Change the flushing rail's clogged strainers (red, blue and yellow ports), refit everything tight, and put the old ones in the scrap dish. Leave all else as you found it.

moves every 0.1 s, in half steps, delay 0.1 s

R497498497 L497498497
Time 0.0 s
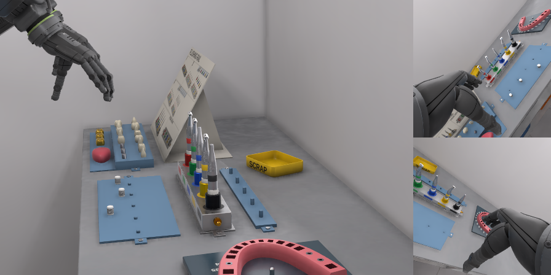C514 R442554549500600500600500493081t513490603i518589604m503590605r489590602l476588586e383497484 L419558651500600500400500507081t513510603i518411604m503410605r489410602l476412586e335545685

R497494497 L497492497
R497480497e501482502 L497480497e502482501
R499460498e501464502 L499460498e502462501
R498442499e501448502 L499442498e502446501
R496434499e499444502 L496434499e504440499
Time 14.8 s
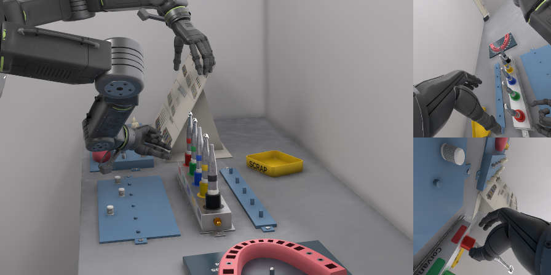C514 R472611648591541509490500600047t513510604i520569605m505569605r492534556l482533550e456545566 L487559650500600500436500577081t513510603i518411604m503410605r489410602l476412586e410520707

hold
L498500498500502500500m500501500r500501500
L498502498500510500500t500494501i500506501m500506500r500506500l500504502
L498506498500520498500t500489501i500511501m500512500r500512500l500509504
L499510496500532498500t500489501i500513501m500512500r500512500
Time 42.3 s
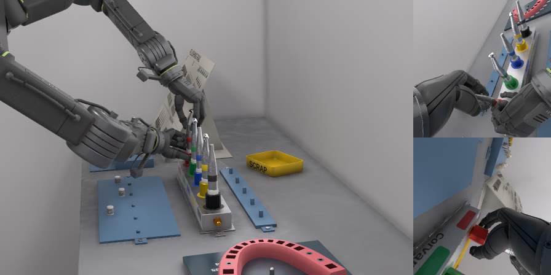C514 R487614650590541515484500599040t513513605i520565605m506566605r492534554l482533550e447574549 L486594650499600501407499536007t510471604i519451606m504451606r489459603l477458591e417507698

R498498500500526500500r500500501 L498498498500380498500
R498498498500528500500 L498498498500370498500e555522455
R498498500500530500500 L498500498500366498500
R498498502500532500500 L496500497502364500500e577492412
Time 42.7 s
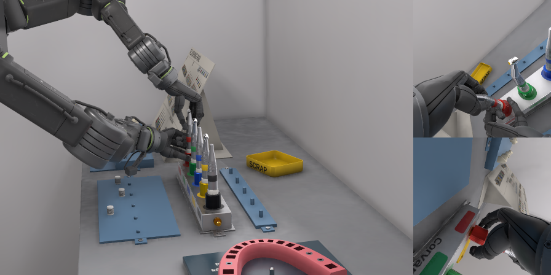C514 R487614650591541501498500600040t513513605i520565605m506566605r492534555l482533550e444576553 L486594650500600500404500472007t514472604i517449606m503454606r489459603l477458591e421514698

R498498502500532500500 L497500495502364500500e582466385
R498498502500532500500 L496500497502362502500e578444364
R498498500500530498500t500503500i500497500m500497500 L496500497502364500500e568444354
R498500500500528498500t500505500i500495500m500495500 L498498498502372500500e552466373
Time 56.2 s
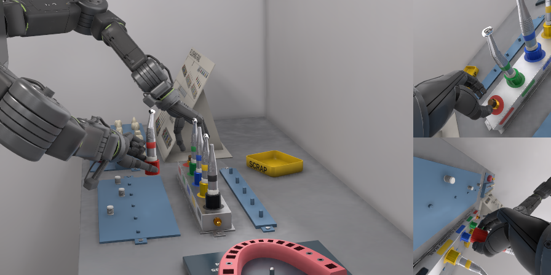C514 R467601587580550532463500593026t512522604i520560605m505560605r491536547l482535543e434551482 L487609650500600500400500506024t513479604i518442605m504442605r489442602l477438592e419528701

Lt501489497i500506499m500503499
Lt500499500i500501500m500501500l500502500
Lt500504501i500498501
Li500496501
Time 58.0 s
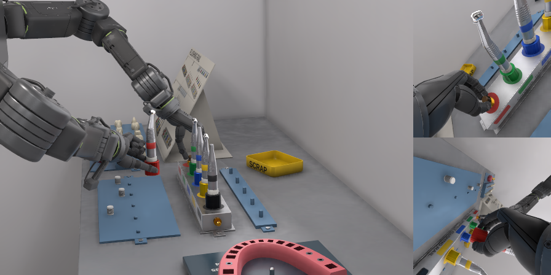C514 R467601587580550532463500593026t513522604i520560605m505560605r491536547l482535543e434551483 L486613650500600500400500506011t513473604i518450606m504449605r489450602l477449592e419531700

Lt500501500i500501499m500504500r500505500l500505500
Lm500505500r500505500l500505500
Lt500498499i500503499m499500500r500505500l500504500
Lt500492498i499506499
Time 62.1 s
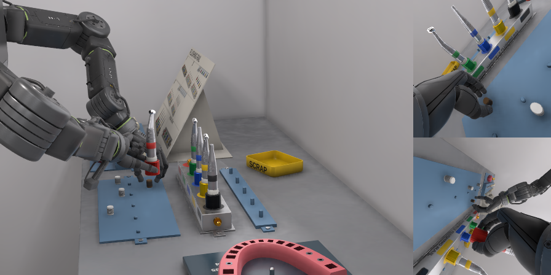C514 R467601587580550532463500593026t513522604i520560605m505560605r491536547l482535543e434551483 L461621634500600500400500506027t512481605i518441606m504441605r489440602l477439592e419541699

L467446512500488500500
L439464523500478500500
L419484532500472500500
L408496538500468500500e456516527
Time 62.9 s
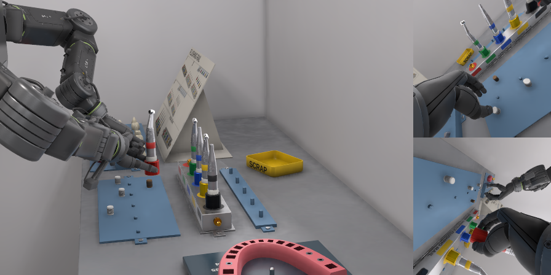C514 R467601587580550532463500593026t512522604i520560605m505560605r491536547l482535543e434551483 L443613642500600500401500483028t512481605i518441606m504440605r489440602l477438592e409539707

L487500504
hold
Rt502520494
hold
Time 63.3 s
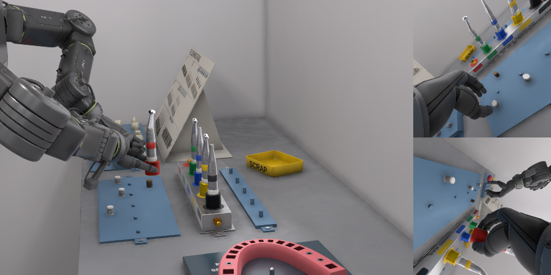C514 R467601587580550532463500593026t512522604i520560605m505560605r491536547l482535543e434551483 L441613643500600500402500480028t512481605i518441606m504440605r489440602l477438592e408540708

hold
hold
L499508496500492500500e534484482
L499520496500484500500e575458455
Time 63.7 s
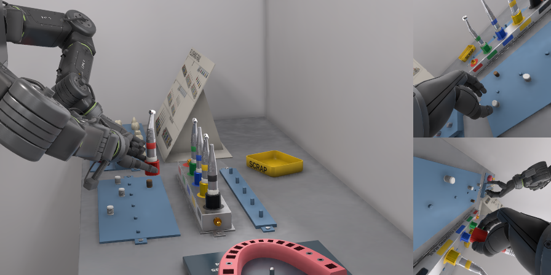C514 R467601587580550532463500593026t513522604i520560605m505560605r491536547l482535543e434551483 L441613643500600500402500480028t512481605i518441606m504440605r489440602l477438592e408540708

L501530496500478500500e595450438
L502538498500480498500t501498500i500502500m500503500r500502500l500503500e587462435
L502540500500486498500e558488450
L498542502e532510467
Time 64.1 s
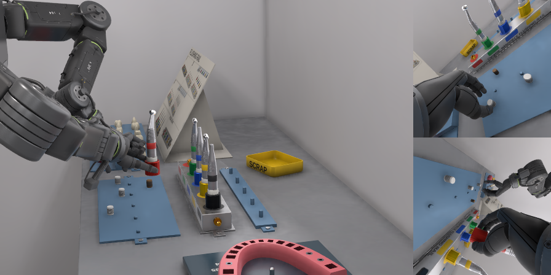C514 R467601587580550532463500593026t513522604i520560605m505560605r491536547l482535543e434551483 L441618642500600500405500469026t512480605i518442606m504441605r489441602l477440592e420534700

L498530502
hold
hold
L498500500t500496500i500505500m500503500r500503500l500503500
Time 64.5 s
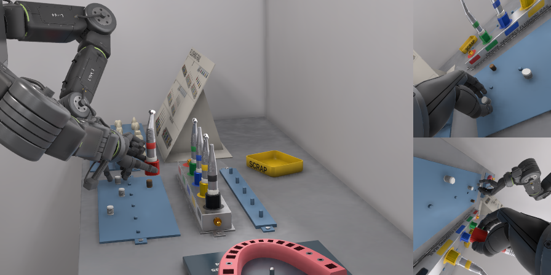C514 R467601587580550532463500593026t513522604i520560605m505560605r491536547l482535543e434551483 L441623642500600500405500467023t513479605i518443606m504443605r489442602l477441592e424535696

Lt500494500i500507500m500505500r500505500l500505500
Li500507500m500505500l500505500
Lt500494500i500507500m500505500r500505500l500506500
Lt500494500i500507500m500505500r500505500l500506500
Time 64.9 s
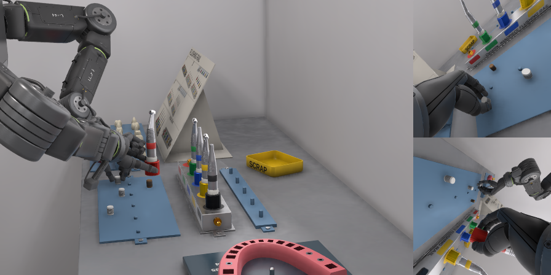C514 R467601587580550532463500593026t513522604i520560605m505560605r491536547l482535543e434551483 L441623642500600500405500467012t513474605i518450606m504448605r489446602l476446592e424535696

Lt500494500i500508500m500506500r500505500l501506500
Lt500497499i500504499m500502500r500505500l501506500
Lt500493498i500505498m500501499r500508500l500506500
Lt501487495i499505497m500502498
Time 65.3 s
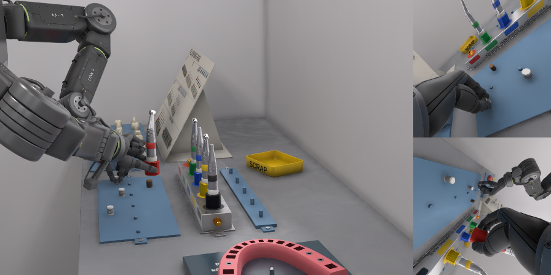C514 R467601587580550532463500593026t513522604i520560605m505560605r491536547l482535543e434551483 L441623642500600500405500467007t513473606i518455606m503451606r489453602l477453592e424535696

Lt501488496i499502498
L498496500i500501499m500505498r501504500l500503500
L498484500t500496499i500501499
L498470500r500502500
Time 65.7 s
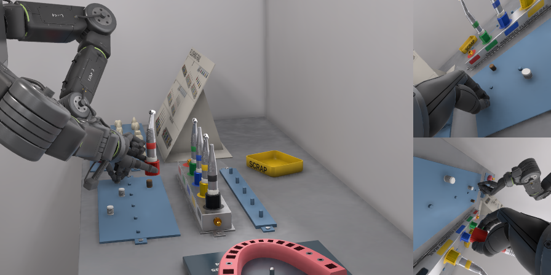C514 R467601587580550532463500593026t513522604i520560605m505560605r491536547l482535543e434551483 L441623642500600500405500467001t513468604i517460605m503449606r489459602l476457592e424535696

L498462500e502466502
L498462502i500499500e502464500
L498472500
hold
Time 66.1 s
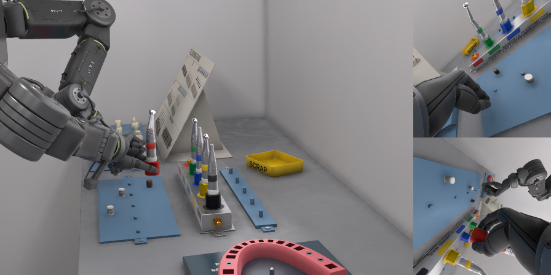C514 R467601587580550532463500593026t513522604i520560605m505560605r491536547l482535543e434551483 L441617642500600500405500468001t513470605i517461604m503451606r489460602l476459592e423531697

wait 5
L498500502
hold
hold
hold
L498508500
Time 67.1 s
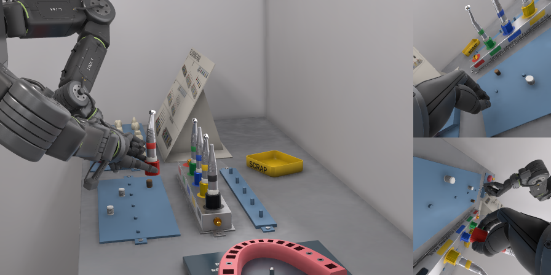C514 R467601587580550532463500593026t513522604i520560605m505560605r491536547l482535543e434551483 L441616642500600500405500467001t513470605i517461604m503451606r489460602l476459592e423530697

L498516500
L498524500t499494498
L498526500
L498528502
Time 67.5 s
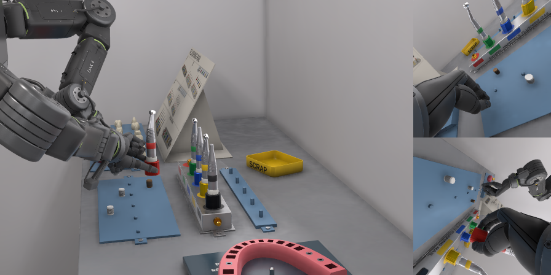C514 R467601587580550532463500593026t513522604i520560605m505560605r491536547l482535543e434551483 L441618642500600500405500467001t513470605i517461604m503451606r489460602l476459592e424531696

L498526502t499496499m500503499
Lt500499500m500501500
L498508500t500501500m500499500r500499500l500499500e495512503
L498502500t500501500i500498501m500499500r500498500l500498500
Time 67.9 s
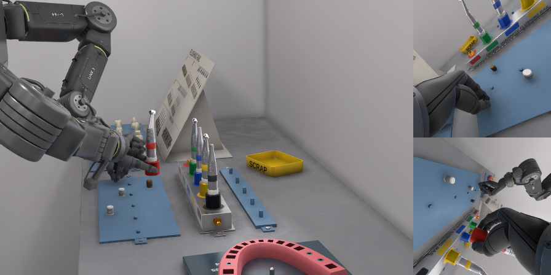C514 R467601587580550532463500593026t513522604i520560605m505560605r491536547l482535543e434551483 L441623643500600500405500467002t513470605i517461604m503450606r489460602l476459592e424535696

Lt500502500i500497501m500498500r500497500l500497500
Lt500502500i500496501m500497500r500497500l500497500
Lt500505500i500492501m500495500r500493500l500494500
Lt500510500i500486501m500490500r500483500l500484500
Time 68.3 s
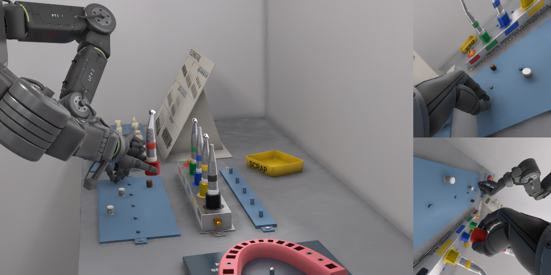C514 R467601587580550532463500593026t513522604i520560605m505560605r491536547l482535543e434551483 L441623643500600500405500467006t513473605i517460605m503448606r489458602l476456592e423536696

Li500481501m500491499l500484500
Li501484500m501495499r501490500l500489500
Li501490499r500494500l501494499
Lr500497500
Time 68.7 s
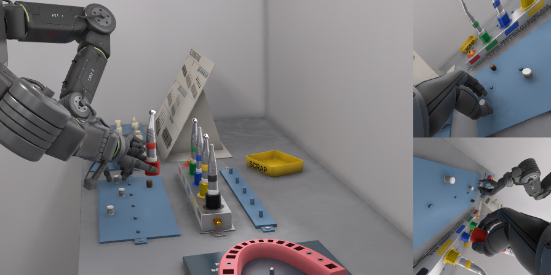C514 R467601587580550532463500593026t513522604i520560605m505560605r491536547l482535543e434551483 L441623643500600500405500467028t512482605i517444606m503439605r489442602l476440592e423536696

hold
Ll500499500
L498496500
L498480500t500499500
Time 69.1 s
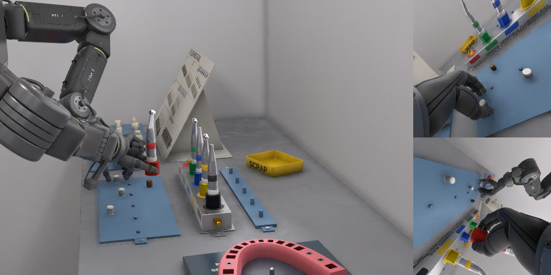C514 R467601587580550532463500593026t513522604i520560605m505560605r491536547l482535543e434551483 L441623643500600500405500467031t513483605i518440605m504439605r489439602l477437591e423536696

L498464500500504500500
L496460501500512500500e480474521
L495468505502522500500e466482532
L493476507500534500500e449486544
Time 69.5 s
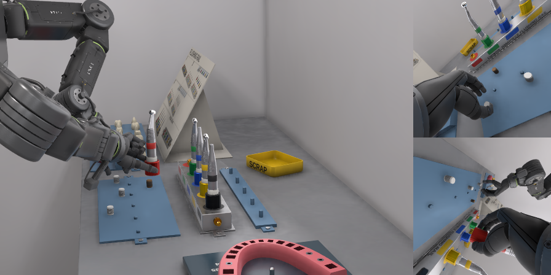C514 R467601587580550532463500593026t513522604i520560605m505560605r491536547l482535543e434551483 L441618643500600500404500471030t513482605i518440605m504439605r489439602l477437591e422533698

L493480507500540500500e438492548
L495482507500542500500e437492545
L495482507500540500500e435492545
L495486507500532500500e443498534
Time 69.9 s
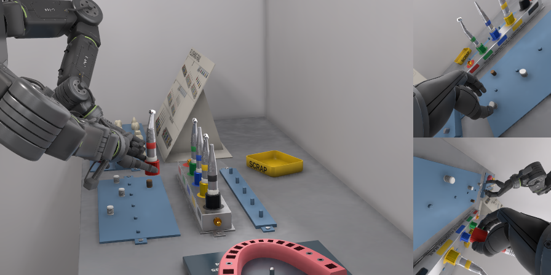C514 R467601587580550532463500593026t513522604i520560605m505560605r491536547l482535543e434551483 L440615644500600500400500492030t513482605i518440605m504439605r489439602l477437591e413531705

L495488503500524500500e456498527
L498492502500514500500
L498496502
hold
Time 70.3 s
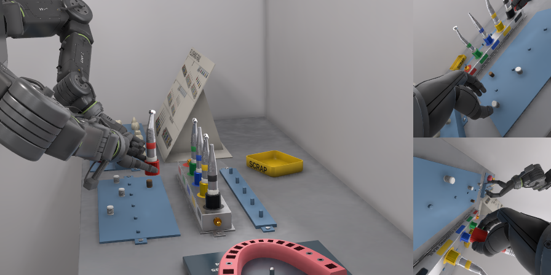C514 R467601587580550532463500593026t513522604i520560605m505560605r491536547l482535543e434551483 L440613644500600501400500505030t513482605i518440605m504439605r489439602l477437591e406531710

hold
hold
L498514500t500499499r500501500l500501500e496518501
L498528500t500499500i500501500m500501500e492536501
L498540500e489546502
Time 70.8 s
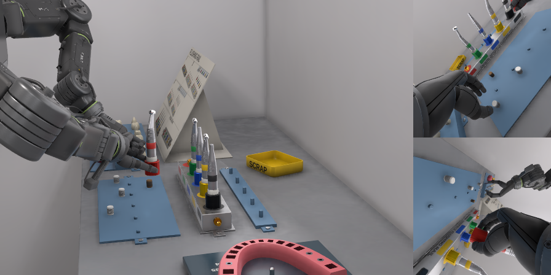C514 R467601587580550532463500593026t513522604i520560605m505560605r491536547l482535543e434551483 L440614645500600501400500506030t513482605i518440605m504439605r489439602l477437592e405531710

L498542500t500498500i500502500m500502500r500503500l500503500e487548502
L498538500t500497499i500501500m500501500e487542502
L496534499t500492499i500503500m500502500e492534499
L496524499t500499500i500499500m499500500e494522501
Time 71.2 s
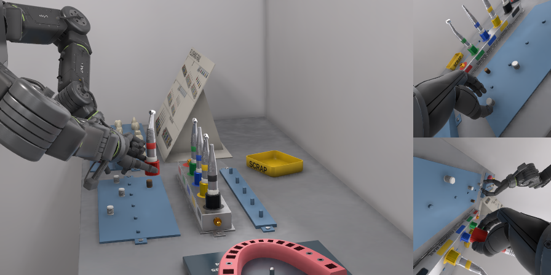C514 R467601587580550532463500593026t513522604i520560605m505560605r491536547l482535543e434551483 L440620645500600501400500506026t513480604i518441605m504441605r489442602l477440592e403538710

Lt500497500i500502500m500501500e496512501
Lt500503500i500501500m500502500
Lt500499500i500502500r500503500l500503500
Lt500497500i500504500m500505500r500505500l500505500
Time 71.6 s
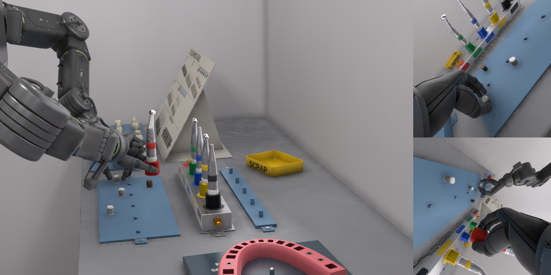C514 R467601587580550532463500593026t513522604i520560605m505560605r491536547l482535543e434551483 L440623645500600501400500506021t513476604i518443605m504442605r489443602l477441592e402541710

Li500504500r500505500l500505500
Li500505500m500505500r500505500l500505500
Lt500497500i500505500m500505500r500505500l500505500
Lt500497500i500505500m500505500r500505500l500505500
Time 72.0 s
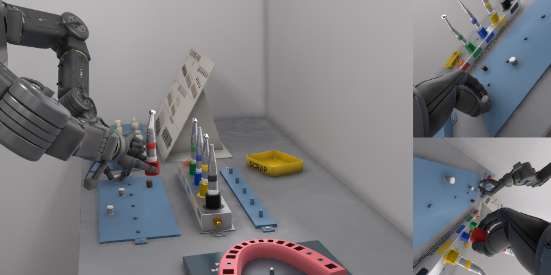C514 R467601587580550532463500593026t513522604i520560605m505560605r491536547l482535543e434551483 L440623645500600500400500506014t513474604i518447605m504447605r489448602l477446592e402542710

Lt500497500i500505500m500505500r500505500l500505500
Lt500502500i499500500m500505500r500505500l500505500
Lm500505500r500505500l500505500
Lt500498500i500502500m500500499
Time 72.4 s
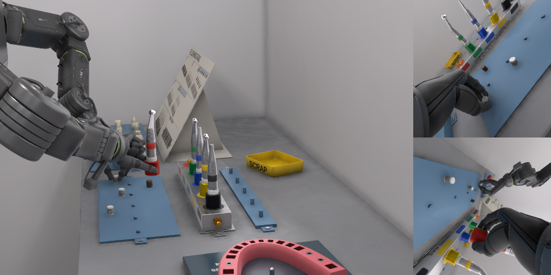C514 R467601587580550532463500593026t513522604i520560605m505560605r491536547l482535543e434551483 L440623645500600500400500506009t513473605i518450606m504452605r489454602l476452592e402542710

Lt500492498i500505499m500499499
hold
L498496500t500494499m500501500
L498484500
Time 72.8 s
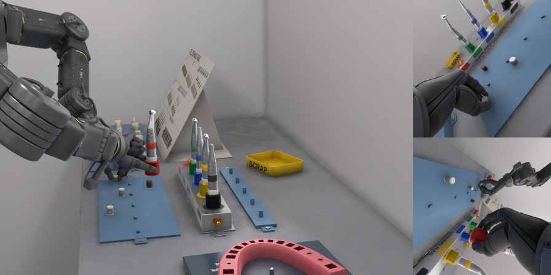C514 R467601587580550532463500593026t513522604i520560605m505560605r491536547l482535543e434551483 L440623645500600500400500506008t512472604i518451606m503452605r489457602l476456592e402542710

L498470500t501494498i500505498m500503499e480496511
L498460500e471498513
L498460500m500502499e469502513
L498472500e478502510
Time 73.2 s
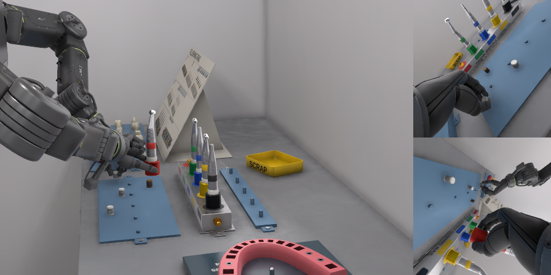C514 R467601587580550532463500593026t513522604i520560605m505560605r491536547l482535543e434551483 L440620645500600500400500505008t512472604i518451606m503453605r489458602l476456592e400541711

hold
hold
hold
hold
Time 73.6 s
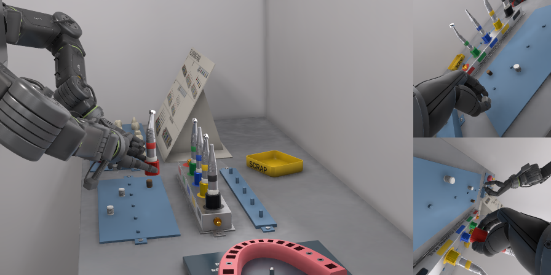C514 R467601587580550532463500593026t513522604i520560605m505560605r491536547l482535543e434551483 L440616645500600501400500506008t512472604i518451605m503453605r489458602l476456592e397541713

L518482501
L540464503
L578456508
L608458512e543462488
